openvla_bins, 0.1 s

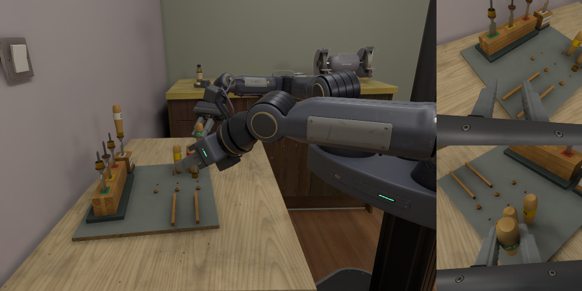R -63 -37 978, -39 83 -40, -85 -16 50, 24. L -61 34 616, -66 36 66, 59 -30 75, 31. Base. Camera 436, -3 -94 -35

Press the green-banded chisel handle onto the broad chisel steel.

126 118 117 129 138 132 1 128 128 128 128 128 128 72 128 128 128
